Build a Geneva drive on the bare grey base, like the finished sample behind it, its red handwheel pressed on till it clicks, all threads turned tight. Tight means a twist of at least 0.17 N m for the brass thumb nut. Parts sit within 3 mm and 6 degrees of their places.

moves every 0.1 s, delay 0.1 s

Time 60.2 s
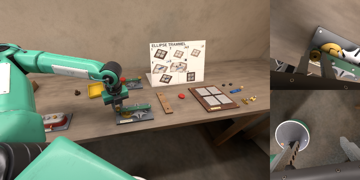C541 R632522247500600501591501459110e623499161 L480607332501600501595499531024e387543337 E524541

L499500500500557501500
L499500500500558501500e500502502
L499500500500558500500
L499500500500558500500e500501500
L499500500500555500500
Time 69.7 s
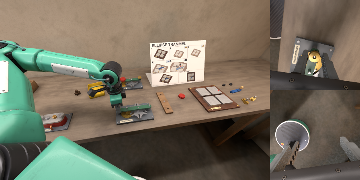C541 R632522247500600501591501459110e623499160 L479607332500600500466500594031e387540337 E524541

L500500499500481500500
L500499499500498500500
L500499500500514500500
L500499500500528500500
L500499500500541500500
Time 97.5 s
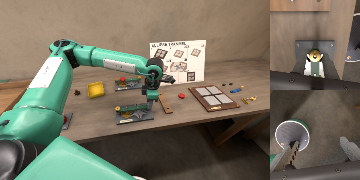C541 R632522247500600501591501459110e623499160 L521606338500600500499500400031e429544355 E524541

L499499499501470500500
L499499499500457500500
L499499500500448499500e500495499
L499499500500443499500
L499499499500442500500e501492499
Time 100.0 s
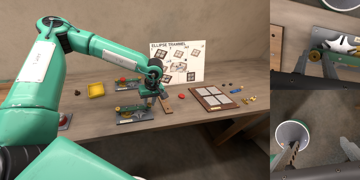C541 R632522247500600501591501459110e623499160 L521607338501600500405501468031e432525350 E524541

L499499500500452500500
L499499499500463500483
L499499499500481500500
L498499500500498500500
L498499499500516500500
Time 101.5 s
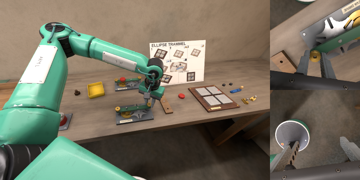C541 R632522247500600501591501459110e623499160 L521607338501600500420500560024e431530352 E524541

L498500499500559500500e498510503
L498500499500558500500
L498500499500558501500
L498500499500559501500e501507502
L498500499500558500500
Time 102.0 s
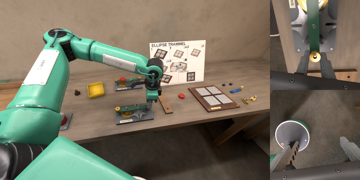C541 R632522247500600501591501459110e623499160 L521607338501600500516500599024e430535354 E524541

L498500500500557500500
L498500500500558500500e499509502
L498500500500558500500
L498500500500558500500
L498500500500558500500e500505501
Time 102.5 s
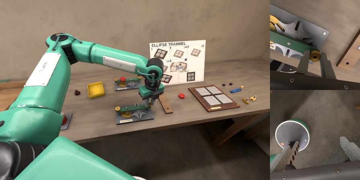C541 R632522247500600501591501459110e623499160 L521607338501600500596499530024e429539355 E524541

L498500500500557500500
L498500500500557501500
L498500500500557501500
L498500500500558500500e501506501
L498500500500556500500
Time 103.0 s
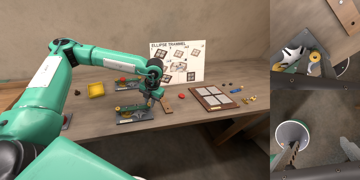C541 R632522247500600501591501459110e623499160 L521607338501600500570500429024e429543355 E524541

L498500499500548500500
L499500499500536500500
L499500499500521500500
hold
hold
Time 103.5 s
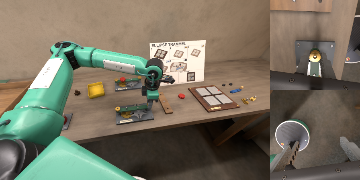C541 R632522247500600501591501459110e623499160 L521607338501600500500500400024e429546356 E524541

hold
L498500499500499500510
L498500499500496500507e501495499
L499499500500484500500e502494499
L500499500500470500500
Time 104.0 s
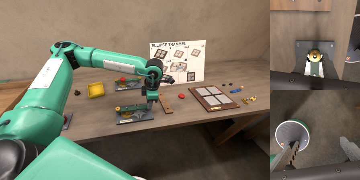C541 R632522247500600501591501459110e623499160 L521607338501600500502500400031e429545355 E524541

L499499500500456500500
L499499499501447500500
L499499499501443500500e501492499
L499499500500443499500
L499499500500443499500
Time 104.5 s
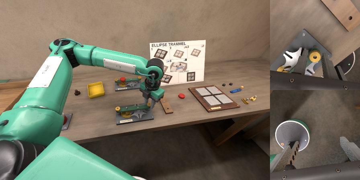C541 R632522247500600501591501459110e623499160 L521607338500600501576500435031e430542355 E524541

L499499499500443500500e502493499
L499500499500443500500
L499500500500443500500
L499499500500443499500e501492498
L498499499500443499500
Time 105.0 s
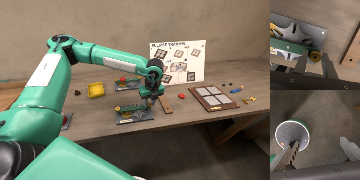C541 R632522247500600501591501459110e623499160 L521607338500600500593500538031e430540355 E524541

L498499499500443500500
L499499500500442500500e502492498
L499499500500442500500
L499499499500442500500
L499499499501443500500e503491498
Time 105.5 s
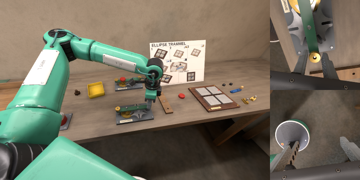C541 R632522247500600501591501459110e623499160 L521607338500600500508500600031e430535353 E524541

L499499500501443500500
L499499499500443500500e502491498
L499500499500442500500
L499499500500442500500e503489497
L499499500500443500500
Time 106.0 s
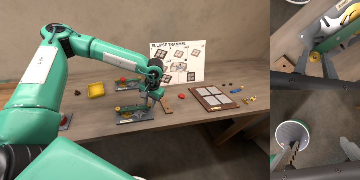C541 R632522247500600501591501459110e623499160 L521607338500600500415500553031e431530352 E524541

L499499499501443500500
L498500499501442500500e503489496
L499499500500443500500
L499499499500444500500
L499499499500452500500e504489496
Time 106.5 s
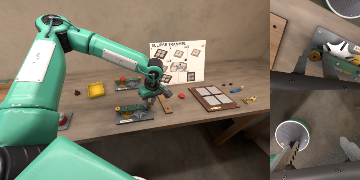C541 R632522247500600501591501459110e623499160 L521607338500600500414500449031e433524350 E524541

L499499500500464499483
L499499500500480500500
L498499499500498500500
L498499499500516500500
L499500499500530500500
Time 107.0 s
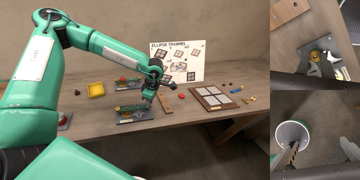C541 R632522247500600501591501459110e623499160 L521607338501600500452501412024e433520349 E524541

L499500499500543500500
L499500499500554500500e498512505
L498500499500557500500
L498500499500558500500
L498500499500558500500e498510503
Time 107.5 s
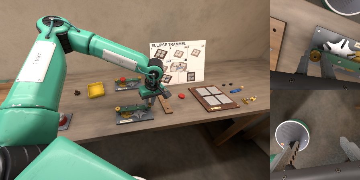C541 R632522247500600501591501459110e623499160 L521607338501600500403501476024e432526351 E524541

L498500499500558500500
L498500499500558500500
L498500499500557500500
L498500499500558500500e498509503
L497500499500557501500
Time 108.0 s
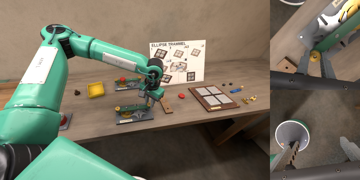C541 R632522247500600501591501459110e623499160 L521607338501600500435500576024e430532353 E524541

L497500499500557501500
L497500499500558500500e499509502
L497500499500558500500
L497500499500558501500
L497500500500558501500e500507502
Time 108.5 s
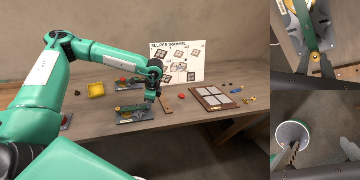C541 R632522247500600501591501459110e623499160 L521607338501600500538499593024e430536354 E524541

L497500500500557500500
L498500500500557500500
L498500500500558500500e500506501
L498500500500557500500
L498500500500557501500
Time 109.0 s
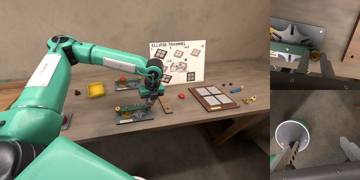C541 R632522247500600501591501459110e623499160 L521607338501600500600499507024e429540355 E524541

L498500500500558501500e501507502
L498500500500558500500
L498500500500557500500
L499500500500556500500e501505501
L499500500500548500500
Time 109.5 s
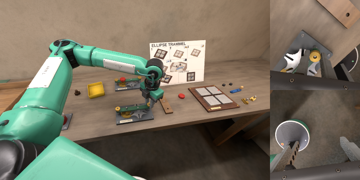C541 R632522247500600501591501459110e623499160 L521607338501600500552500415024e429545355 E524541

L499500500500537500500
L499500499500520500500
hold
L499500499500501500500
hold
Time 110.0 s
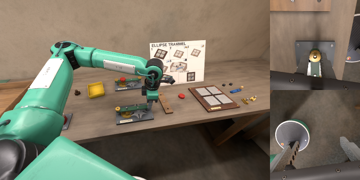C541 R632522247500600501591501459110e623499160 L521607338501600500499500400024e429546356 E524541

L499500499500500500510
L499500499500499500507
L499500499500496500500
L499499500500484500500
L499499500500471500500e502494499
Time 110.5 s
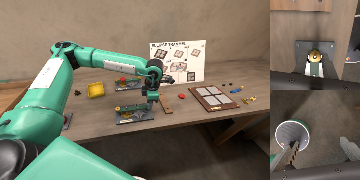C541 R632522247500600501591501459110e623499160 L521607338501600500505500400031e429546356 E524541

L499499500501459500500
L499499499501451500500
L499499499500446500500e501494499
L499499500500445499500
L499499500500445499500
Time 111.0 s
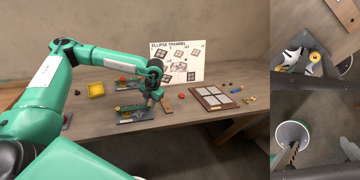C541 R632522247500600501591501459110e623499160 L521607338500600500579500439031e430543355 E524541

L498499499500445500500
L498499499500445500500e501493499
L499499500500446500500
L499500500500446500500e501493499
L499500499500446499500
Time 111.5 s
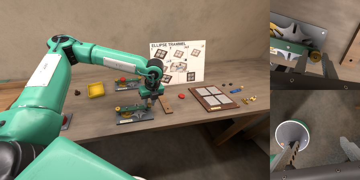C541 R632522247500600501591501459110e623499160 L521607338500600500592500538031e430540355 E524541

L499499499501446499500
L499499500500445500500e502492498
L499499500500446500500
L499499499500446500500
L499499499500446500500e503491498
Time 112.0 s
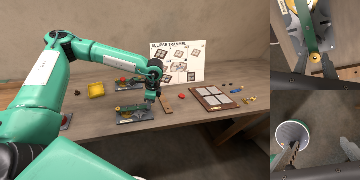C541 R632522247500600501591501459110e623499160 L521607338501600500514500599031e430536354 E524541

L499500500500447500500
L499499500501454500500
L498499499501466500469
L499499499500482500500
L499499500500498500500
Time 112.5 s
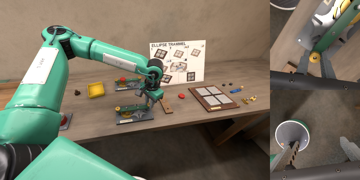C541 R632522247500600501591501459110e623499160 L521607338500600500438500578024e431532353 E524541

L499499500500513500500
L499499500500526499500
L499499500500539499500e499504501
L499499500500547500500
L499499500500550500500
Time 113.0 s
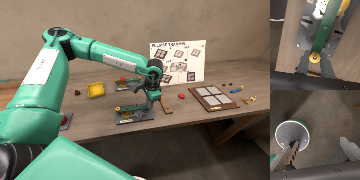C541 R632522247500600501591501459110e623499160 L521607338501600500478500597023e430534353 E524541

L499499500500551500500
L499499499500550500500e501505501
L499499499500550500500
L499499499500551500500
L499500499500551500500
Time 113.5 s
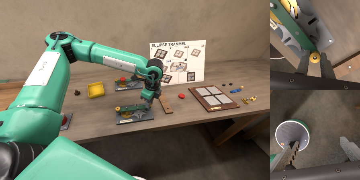C541 R632522247500600501591501459110e623499160 L521607338501600501567499574023e430537354 E524541

L499500498500550500500e501505501
L499500498499550500500
L499500498499550501500
L498500498500549501500
L498500498500542500500e500504501
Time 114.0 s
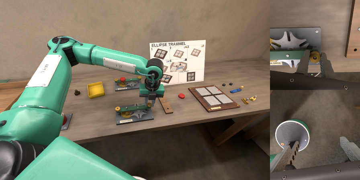C541 R632522247500600501591501459110e623499160 L521607338501600501599499487023e429541355 E524541

L498500498500535500500
L498500498500530500500
L498500498499527501500
L498500498499525501500
L498500498500523500500
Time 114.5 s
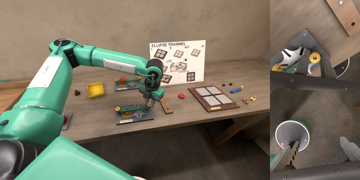C541 R632522247500600501591501459110e623499160 L521608338501600500574500433023e429544355 E524541

L498500499500521500500e500500500
L498500499500519500500
L499499500500516500500
L499499500500513500500
L499499500500507500500
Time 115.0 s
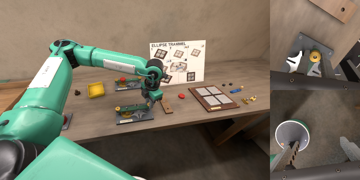C541 R632522247500600501591501459110e623499160 L521607338501600500547500411024e429544355 E524541

hold
hold
L499499499500511500500
L499499499500521500500
L499499499500522500500
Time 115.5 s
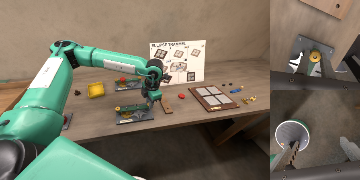C541 R632522247500600501591501459110e623499160 L521607338501600500533500406024e429545355 E524541

L499500499500519500500
L499500499500516500500
L499500499500513500500e500499500
hold
L499499499500503500500
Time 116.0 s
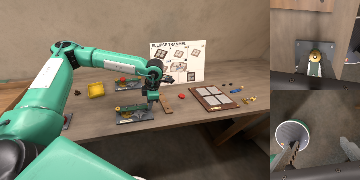C541 R632522247500600501591501459110e623499160 L521607338501600500504500400024e429546356 E524541

hold
hold
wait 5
L499499499500499500510
L499499499500496500507
L499499499500484500500
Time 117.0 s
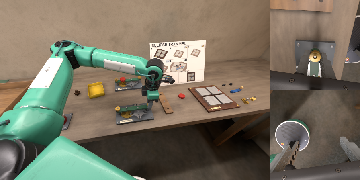C541 R632522247500600501591501459110e623499160 L521607338500600500504500400033e429545355 E524541

L499499499500470499500
L499499499500457499500e500495499
L499499500500448500500
L499499500500445500500
L499500500500444500500e501494499
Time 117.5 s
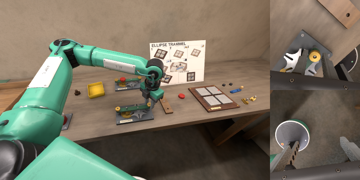C541 R632522247500600501591501459110e623499160 L521607338501600500570500428031e429544355 E524541

L499500500500443500500
L499499499501445500500
L498499499501453500500e501494499
L499499499500465500469
L499499499500481499500
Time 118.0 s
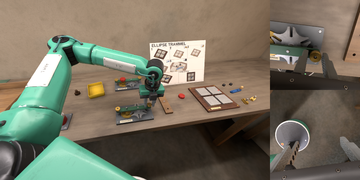C541 R632522247500600501591501459110e623499160 L521607338500600501598500518031e430540355 E524541

L499499500500497499500
L498499500500510500500
L498499500500518500500
L498499499500518500500
L499499499500513500500
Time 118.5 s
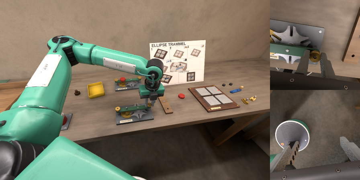C541 R632522247500600501591501459110e623499160 L521607338501600500599499511024e430541355 E524541

L498499499500507500500
L498499499500503500500
hold
hold
L498499499500509500500
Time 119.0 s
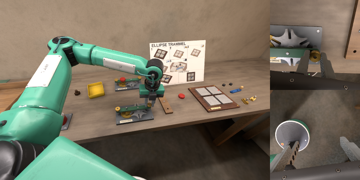C541 R632522247500600501591501459110e623499160 L521607338501600500600499503024e429541355 E524541

L498499499500516500500e500500500
L498499500500515500500
L499499500500511500500
hold
L499500499500502500500
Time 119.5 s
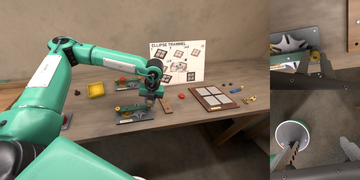C541 R632522247500600501591501459110e623499160 L521607338501600500598499482023e429542355 E524541

hold
hold
L498500499500507500500
L498500499500514500500
L499500499500513500500
L499499500500510500500
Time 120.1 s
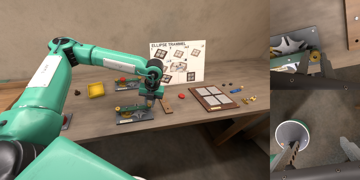C541 R632522247500600501591501459110e623499160 L521607338501600500596499472024e429542355 E524541

L499499500
hold
hold
L499499500500508500500
L499499500500513500500
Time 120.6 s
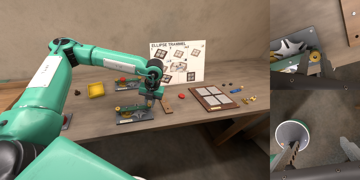C541 R632522247500600501591501459110e623499160 L521607338501600500594499465024e429543355 E524541

L499499499500509500500
hold
hold
L499499499500501500510
L499499499500501500509
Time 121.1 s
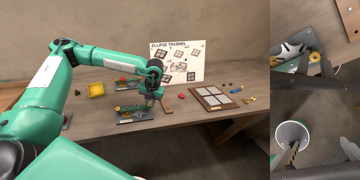C541 R632522247500600501591501459110e623499160 L521607338501600500589499454024e429543355 E524541

hold
hold
hold
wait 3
L499490500e501491498
L502480502500499500505e502487498
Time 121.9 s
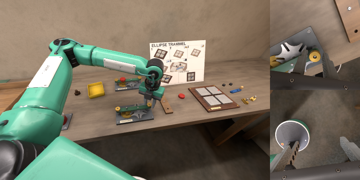C541 R632522247500600501591501459110e623499160 L521607338500600500588500453033e430543355 E524541

L516476508
L530479515500498500506
L540488520500497500500
L545496523500497500506
L546500524500497500500
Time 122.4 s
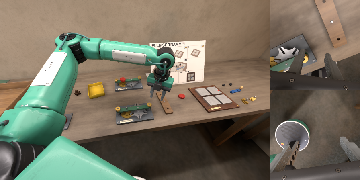C541 R632522247500600501591501459110e623499160 L533598344500600500590500456044e440538355 E524541

L546500523501497500506
L547500523501497500500e549502495
L547500524501497500506e549502492
L546502524501497500500
L545505523500497499500
